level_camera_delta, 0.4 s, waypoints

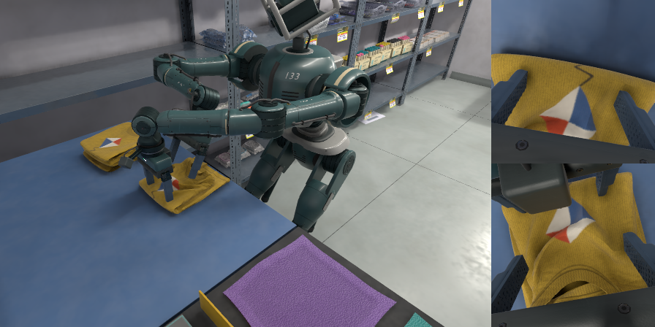R -189 541 791, -37 87 -33, -68 -1 73, 103. L -246 577 732, 0 100 -1, -67 1 74, 94. Base. Camera 1416, 0 56 83, 100 0 0

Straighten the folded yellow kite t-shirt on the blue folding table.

R500500500 L501509500500499500500 B500500500
